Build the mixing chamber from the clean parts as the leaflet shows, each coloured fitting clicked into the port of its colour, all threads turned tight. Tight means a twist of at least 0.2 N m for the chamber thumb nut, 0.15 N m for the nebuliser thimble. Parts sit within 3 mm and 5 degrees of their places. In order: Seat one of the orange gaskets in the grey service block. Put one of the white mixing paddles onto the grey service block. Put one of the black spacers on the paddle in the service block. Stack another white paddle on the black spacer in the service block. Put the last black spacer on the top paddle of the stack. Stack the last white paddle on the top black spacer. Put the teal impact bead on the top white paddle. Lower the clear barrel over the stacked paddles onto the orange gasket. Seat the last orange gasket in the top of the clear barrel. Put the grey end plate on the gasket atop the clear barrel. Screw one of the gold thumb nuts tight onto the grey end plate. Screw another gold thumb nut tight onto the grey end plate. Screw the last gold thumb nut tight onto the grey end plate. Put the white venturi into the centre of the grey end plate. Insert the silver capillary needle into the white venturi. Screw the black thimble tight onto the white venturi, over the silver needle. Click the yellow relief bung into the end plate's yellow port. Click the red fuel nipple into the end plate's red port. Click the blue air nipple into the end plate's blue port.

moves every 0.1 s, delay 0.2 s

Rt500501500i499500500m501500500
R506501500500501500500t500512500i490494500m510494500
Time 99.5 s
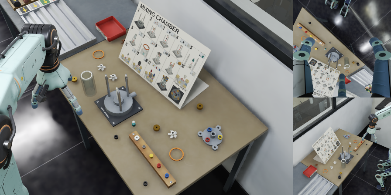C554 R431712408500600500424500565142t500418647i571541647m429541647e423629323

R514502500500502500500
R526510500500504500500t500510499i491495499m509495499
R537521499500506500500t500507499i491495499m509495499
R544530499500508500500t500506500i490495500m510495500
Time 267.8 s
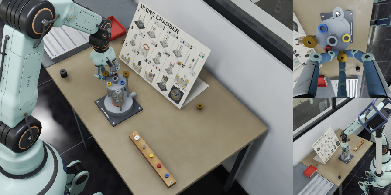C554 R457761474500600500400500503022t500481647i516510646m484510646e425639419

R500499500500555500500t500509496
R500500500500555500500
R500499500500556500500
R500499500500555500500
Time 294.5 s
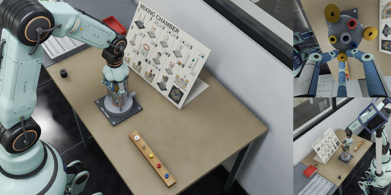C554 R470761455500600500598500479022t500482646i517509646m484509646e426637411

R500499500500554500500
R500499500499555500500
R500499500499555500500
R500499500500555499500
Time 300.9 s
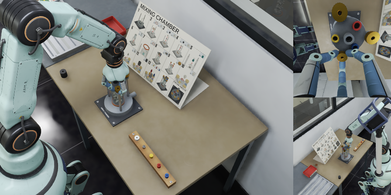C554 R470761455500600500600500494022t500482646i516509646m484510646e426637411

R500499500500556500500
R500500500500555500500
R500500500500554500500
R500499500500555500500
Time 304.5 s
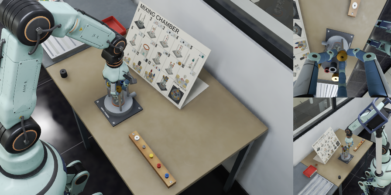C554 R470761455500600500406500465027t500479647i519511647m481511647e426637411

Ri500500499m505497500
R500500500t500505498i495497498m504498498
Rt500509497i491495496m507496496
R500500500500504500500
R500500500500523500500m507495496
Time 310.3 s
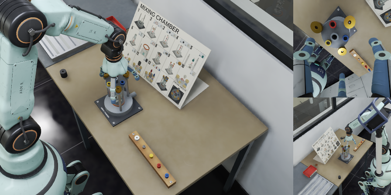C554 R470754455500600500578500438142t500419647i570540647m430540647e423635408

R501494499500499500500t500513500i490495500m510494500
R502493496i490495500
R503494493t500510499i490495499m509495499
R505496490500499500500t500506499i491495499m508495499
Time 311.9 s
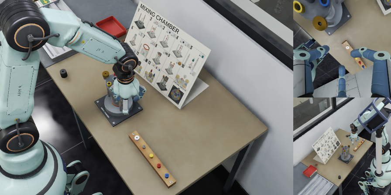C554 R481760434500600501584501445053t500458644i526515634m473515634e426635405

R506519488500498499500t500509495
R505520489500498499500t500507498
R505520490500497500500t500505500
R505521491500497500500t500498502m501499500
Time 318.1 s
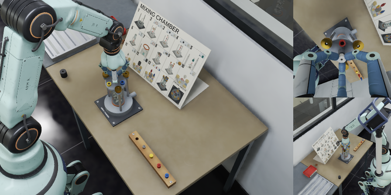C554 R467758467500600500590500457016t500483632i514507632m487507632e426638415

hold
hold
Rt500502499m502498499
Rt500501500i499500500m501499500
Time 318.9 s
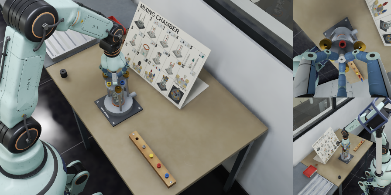C554 R467760467500600500590500457017t500482632i514507633m487508633e427639416

Rt500499500i503502500m497502500
hold
R500499500m498501500
R500491500
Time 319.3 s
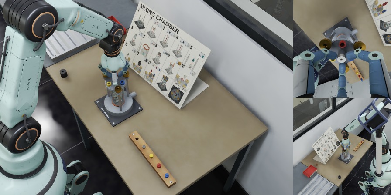C554 R467760467500600500590500457026t500478632i518510633m483510633e427639416

R501483498i499500500m500499500
R506480488m501500500
R512483475
R520494461
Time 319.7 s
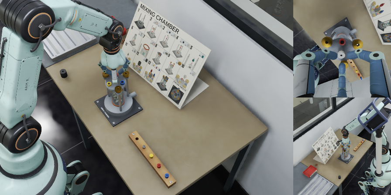C554 R468755466500600500590500457027t500479632i519510633m481510633e426638414

R525507451
R526518448
R526525448
R524530451
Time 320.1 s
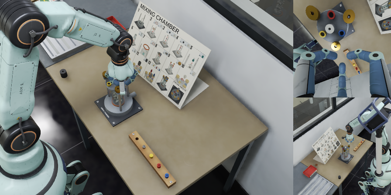C554 R477755448499600501590501457026t500479632i518510633m482511633e424635408

R523534453
R522539455
R520543458
R517548465
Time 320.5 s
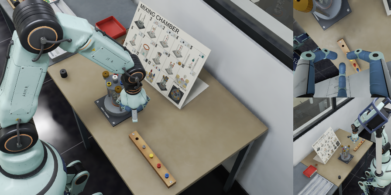C554 R487768427499600501590501457026t500479632i518510633m482511633e433638406

R514549473
R508540483
R503530492
R501517498
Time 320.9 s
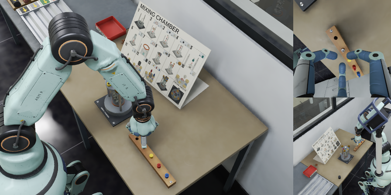C554 R494788413499600500590501457026t500479632i518510633m482511633e451648406

R500506500500499499500
R500500500
hold
R500502500
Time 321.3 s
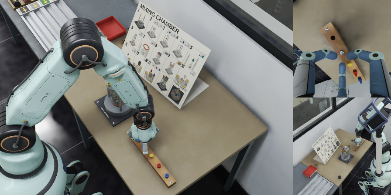C554 R495794411500600500591500457026t500479632i518510633m482511633e457653406

R500508500
R500515499
R501518499
R501517500t500505500i495498500m504497500
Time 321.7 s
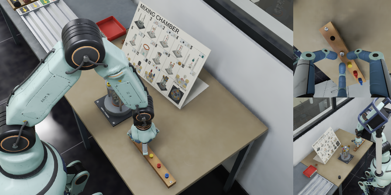C554 R495797411500600500591500458026t500479632i518510633m482511633e458654406

R500510500
R500504500i495497500m504497500
R500501500t500504501i496497500m504497500
Ri496497500m504497500
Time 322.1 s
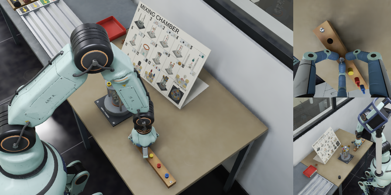C554 R495803411500600500591500458018t500483632i514509633m485509633e462659407

Rt500504500i496497500m504498500
Rt500505500i495497500m505498500
Rt500501498i498499498m502499498
Rt500502497i496498496m504498496
hold
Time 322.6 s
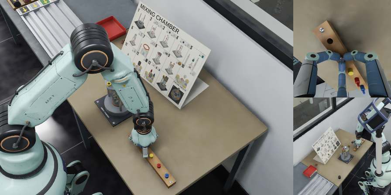C554 R495803411500600500591500458010t500487633i511506633m489506633e462659407

Rt500502499m503498498
R500499500i497499498
R500494500
R500489500
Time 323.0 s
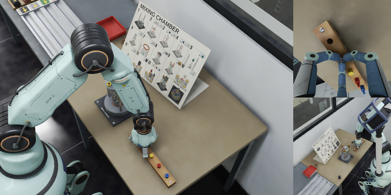C554 R495803411500600500591500458009t500486632i510506632m489506632e463659407

R499485500
R499481501
R498470504
R496458509
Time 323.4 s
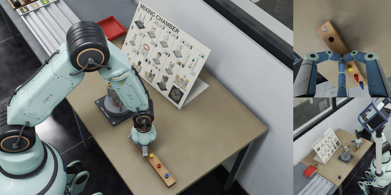C554 R495798411500600500591500458010t500486632i510506632m489506632e460656407

R491451518
R487449526
R483451534
R480456540
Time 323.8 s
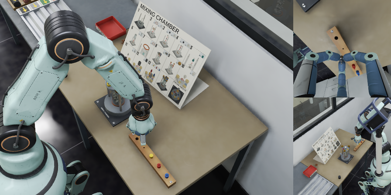C554 R493781416501600500591500458010t500486632i510506632m489506632e446645406

R478462545
R477467548
R476472550
R475477553
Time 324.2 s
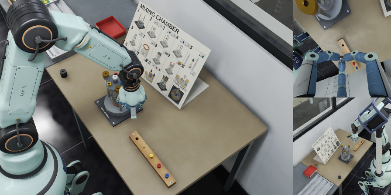C554 R484762432501600500591499458010t500486632i510506632m489506632e429636406

R473484555
R475492552
R481502539
R487509526i498498499
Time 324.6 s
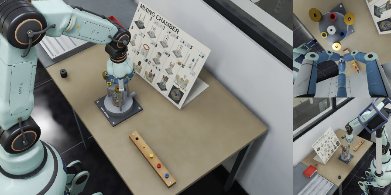C554 R473751455501600500590499457010t500486632i510506632m489506632e423635408

R494508512
R498503504
hold
hold
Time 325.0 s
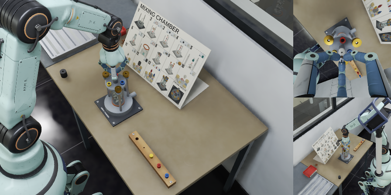C554 R467753467500600500590500457010t500486632i511506632m489506632e424637413

R501505500
R501510500
R500510500
R500507500
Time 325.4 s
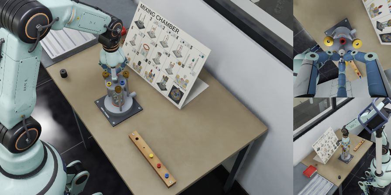C554 R467754467500600500590500457010t500486632i511506633m489506632e424637413

R500506500
R500506500
hold
R500501500
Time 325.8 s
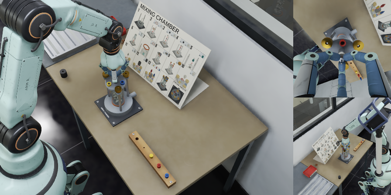C554 R467758467500600500590500457010t500486632i511506633m489506632e426638415

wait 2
Rt500501499i498499499m502499499
Rt500500499i499500500m501500500
Rt500498500i502501500m498501500
Rt500496500i504502500m496502500
Rt500494500i507504500m494504500
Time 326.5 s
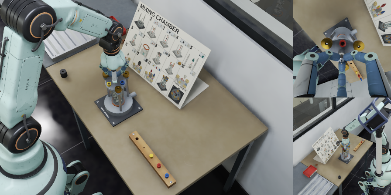C554 R467758467500600500590500457010t500486632i511506633m489506632e426638415

Ri506504500
Rt500498500i503502500
Ri501501500
R500497500
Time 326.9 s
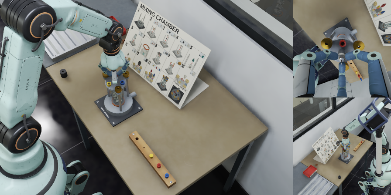C554 R467758467500600500590500457022t500480632i516509632m484509632e426638415

R500491500
R500486500
R500484500
R500487500
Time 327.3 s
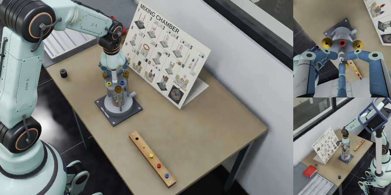C554 R467757467500600500590500457024t500480632i517510633m483510633e425638414

hold
hold
hold
Rt500498502i502501502m498501502
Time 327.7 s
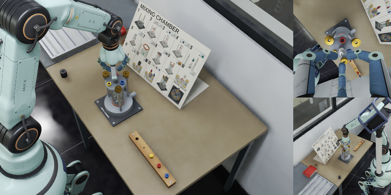C554 R467751467500600500590500457024t500480632i517510633m483510633e423636412

Rt500485511i513508511m487508511
Rt500463517i533519517m467519517
Rt500452513i546527512m454527512
Rt500456503i541524503m459523503
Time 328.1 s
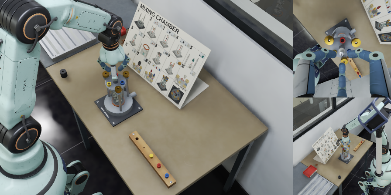C554 R467751467500600500590500457041t500471640i524514640m476514640e424636412

Rt500472497
hold
hold
Rm499501499
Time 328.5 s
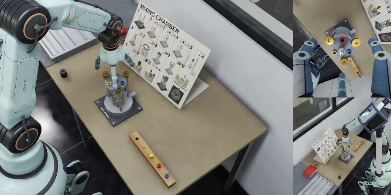C554 R467752467500600500590500457142t500421647i570540648m430540648e424636412

R498497501500499500500t500513500i490494499m510495499
R496494503500497500500
R491492506500494500500t500511499i491495499m509495499
R485493510500490500500t500506499i491495499m509495499
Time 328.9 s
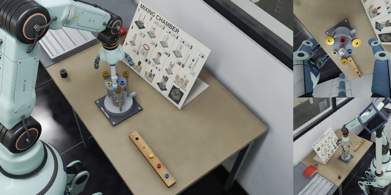C554 R467751467500600500591500458134t500425647i565538648m435538647e423636412

R480496514500487500500t500505500i490494500m510494500
R475499518500483500500t500505500i489494500m511494500
R472501519500480500500t500506500i489494500m511493500
R471503519500479501500t500507500i489494500m511494500
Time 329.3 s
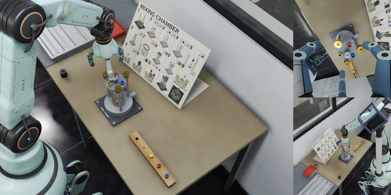C554 R459748472500600500597500474110t500435647i553531646m447531646e421635412

R470505520500478501500t500508500i489494500m511494500
R471506520500477500500t500508500i490494500m511494500
R471508520500476500500t500509500i490494500m510494500
R471509520500476501500t500509500i490494500m510494500
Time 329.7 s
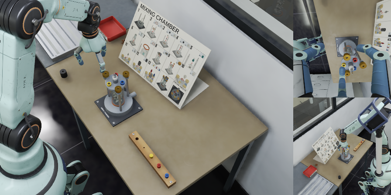C554 R447750481501600500600499507084t500444647i541524646m460524646e419636415

R472510519500476501500t500511500i490494500m510494500
R472511519501475501500t500512500i495497500m504497500
R473512519501475501500t500512500i496497500m504497500
R472514518500474501500t500512500i497498500m503498500
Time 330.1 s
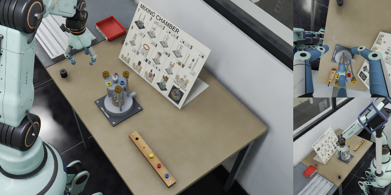C554 R434754490501600499590500543058t500456647i529517647m471517647e418638422

R473515518500475500500t500501499i497498499m503498499
R474516518501474500500t500503499i492496498m508496498
R475518517501475501500t500501500i499499500m501500500
R476520516500476501500t500506499i496498499m504498499
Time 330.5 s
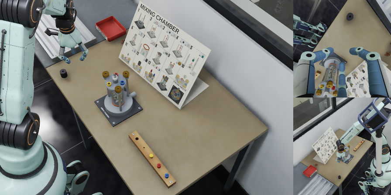C554 R422760498501600499567500574046t500466646i526515646m475514646e416641430

R476521516500476501500
R477523516501476500500t500499501i501501501m499500501
R480525514501477500500t500501500i498499500m502499500
R481527512500478501500t500501501i504502501m496502501
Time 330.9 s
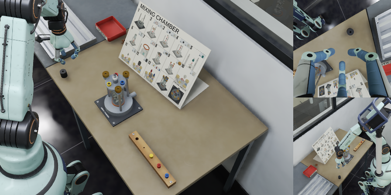C554 R411769505500600499535501594036t500471645i521512645m479512645e413647440

R484529511500479501500m497502501
R487530509501480500500i503502501
R491529506501483500500
R494525504500487500500
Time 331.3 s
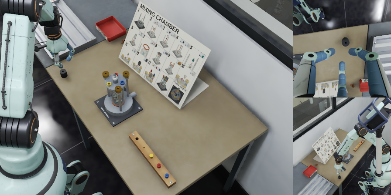C554 R403782510500600499502501600041t500471646i524514646m476514646e409654450

R497520502500490500500
R499515501501493500500
R500510500501496500500
R500504500500498500500
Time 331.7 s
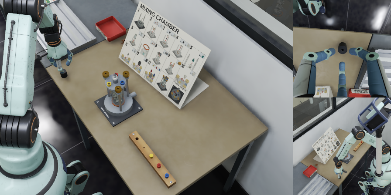C554 R401792512500600500483501599042t500471646i525515647m475514647e408661457

hold
hold
R498507499
R497514499
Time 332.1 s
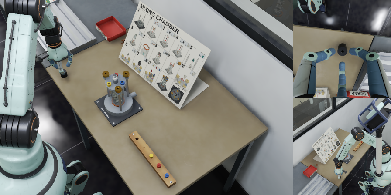C554 R401794512500600500480500598042t500471646i525515647m475514647e408663458

R498517499
R500514500t500505500i496497500m505497500
R500509500
R500504500t500505500i495497500
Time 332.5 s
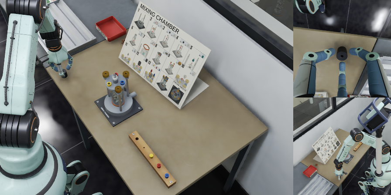C554 R400799512500600500480500598042t500472646i525515647m475514647e408666461

Rt500505500i495497500m505497500
Rt500505500i495497500m505497500
Rt500505500i495497500m505497500
Rt500501499i497499498m503498498
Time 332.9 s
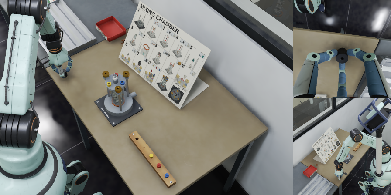C554 R400801512500600500480500598028t500478647i519511647m481511647e408667462

Rt500504497i493496496m507496496
Rt500508496i489494494m511494494
Rt500509496i489494495m512494494
Rm511494495
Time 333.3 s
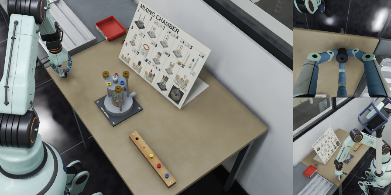C554 R400801512500600500480500598026t500479646i518510646m482510647e408667462

R500499500t500508497
R500492500500498500500
R501483499500495500500
R507469495500488501500
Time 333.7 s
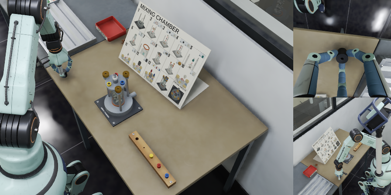C554 R400801512500600500480500598025t500480646i518510646m482510646e408667462

R515459489500480501500
R525453483500471500500
R533452478500465500500
R539454474500462500500
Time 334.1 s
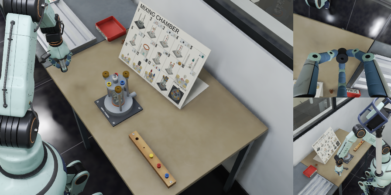C554 R404786509500600500458500591025t500480646i517510646m482510646e410658454

R542457472499460500500
R544460470499458499500i491493495
R545463469499458499500
R545467470499459500500
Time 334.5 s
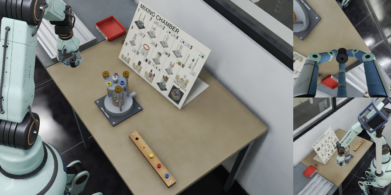C554 R422766497500600501415499552025t500480646i517510646m482510646e416645436

R547468469499458500500
R549470468500459499500
R550472467500461499500
R549476467499465499500
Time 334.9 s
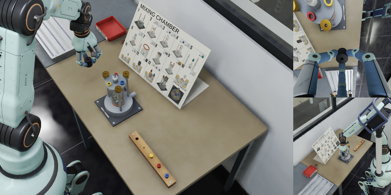C554 R442751484499600501400499492025t500480646i518510646m482510646e419637419

R548481468499469499500
R537492475499477499500
R524502484499485499500
R512504493499492499500
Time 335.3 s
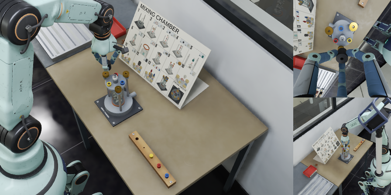C554 R462742470500600501416500446025t500480646i518510646m482510646e419634409

Rt500506498i494496498m508496497
R501500499
hold
R500501500i493495497
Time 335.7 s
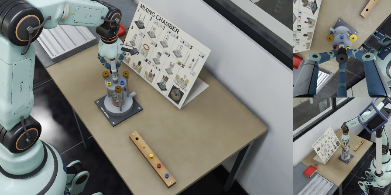C554 R467743467500600500422500437025t500479646i518510646m482510646e420634409

R501507501
R501514501
R501517501
R500518500
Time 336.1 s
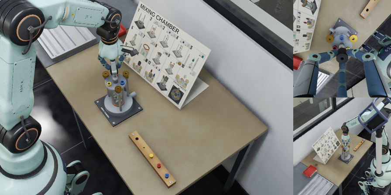C554 R467745467500600500422500437025t500479646i518510647m482510646e421635409

R500516500
R500513500
R500511500
R500508500
